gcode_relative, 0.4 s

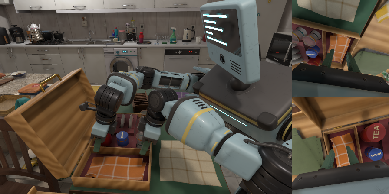R 682 -149 948, 26 -16 -95, -53 -85 0, 39. L 539 -58 947, 25 -16 -95, 54 84 0, 39. Base. Camera 737 342 1386, -41 -79 -46, -88 47 -1

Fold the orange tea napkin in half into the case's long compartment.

T1 G91 G1 X18.6 Y-10.7 Z-35.0 A0.0 B0.1 C0.0 S29.6
T2 G91 G1 X20.3 Y-12.6 Z-35.1 A0.1 B0.1 C0.0 S30.4
